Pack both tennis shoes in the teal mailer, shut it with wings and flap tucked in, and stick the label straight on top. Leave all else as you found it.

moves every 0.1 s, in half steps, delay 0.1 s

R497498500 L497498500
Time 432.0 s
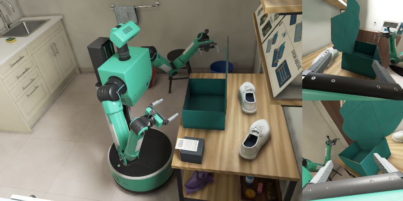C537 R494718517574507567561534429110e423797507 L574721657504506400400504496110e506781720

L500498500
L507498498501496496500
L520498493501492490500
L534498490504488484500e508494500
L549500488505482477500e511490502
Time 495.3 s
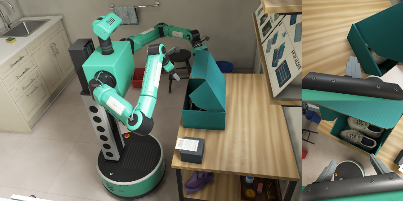C537 R506689555535587534544517412090e459691462 L565730632528577443422483440000e493700739

R544454538503466481500 L587500449485532484500
R551462539503466481500 L585504442488532484500
R558474537503466481500 L581506438489532485500
R564484537504464484500 L575510436491534489500
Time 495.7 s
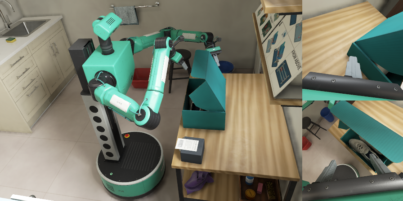C537 R516681563535582545567512426090e466690468 L584731621520568429409487462000e504706727

R567494534505464486500 L564516433492536490500
R569500534508464488500 L551524435492536490500
R569504531508464491500 L534532436492536490500
R567504531510464492500 L518542438494536492500
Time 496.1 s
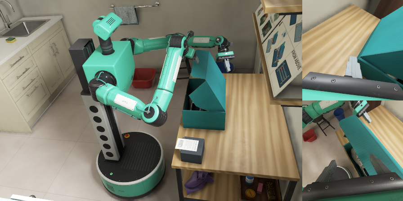C537 R531680571528577557585508447090e474693476 L597736608504562422401491487000e516712707

R562506527511466494500 L503546440495534490500
R555504523511468494500 L491548448494528489500
R542500519508476494500 L484540458494522489500
R526498516506484497500 L483528474495514493500
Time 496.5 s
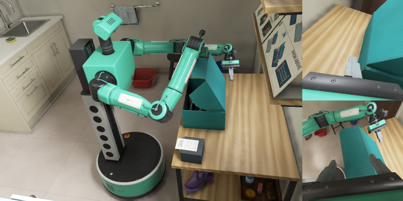C537 R544681576515572568595508470090e482698486 L597746596490558419401497511000e522717690

R512498508504492498500 L487512485498508496500
L491504495
R499498499
hold
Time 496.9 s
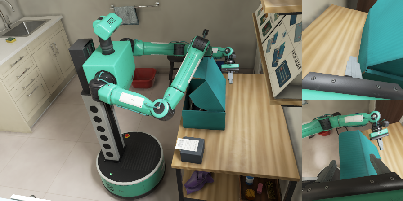C537 R547681578512570570597507476090e484698490 L595749593487558419401500516000e522720686

hold
L499498499
hold
R506496497499500499500 L494500497
R515498495497498497492 L490502496
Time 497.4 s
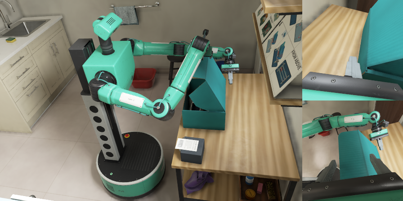C537 R547681578513570570597507475090e484698490 L595749593487558419401500516000e522720686

R521504495496498496500 L486504495
R518512495493500493500 L483506492
R499524499490502491500 L481508491
R475536504485502487500 L481508491
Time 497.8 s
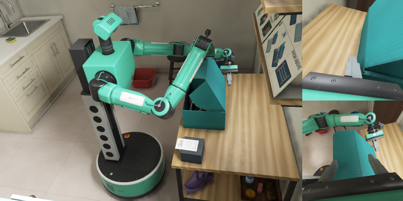C537 R552683577515573567597503476082e485697491 L593750592487558419401500516000e521721688

R454548506479502481500 L484504494
R444552511476500476500 L488502495
R444558511478502474500 L491502495
R450560511479502475500
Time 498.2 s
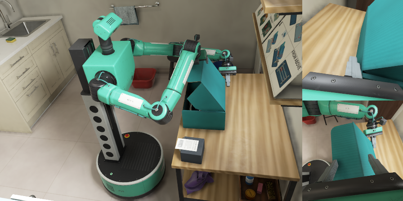C537 R543693579526579556596485476082e481700486 L590752591487558419401500516000e520722689

R461564507482502478500
R475564504485502481500
R486560501488502481500
R493554499486502479495
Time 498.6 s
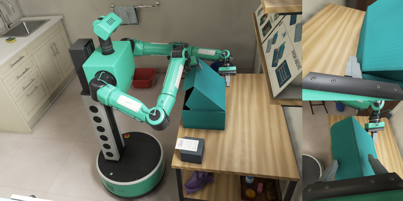C537 R536707580540579546592467477082e477704481 L590752591487558419401500516000e520722689

R496548499486502474500
R499540499484504470492
R496534499484504467500
R496532499486504465495
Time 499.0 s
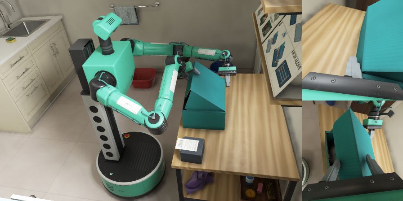C537 R535716580556574537583448479070e475708479 L590752591487558419401500516000e520722689

R493536499486502465500
R489542501487502467500
R487546502490502469500
R486548503493502475497
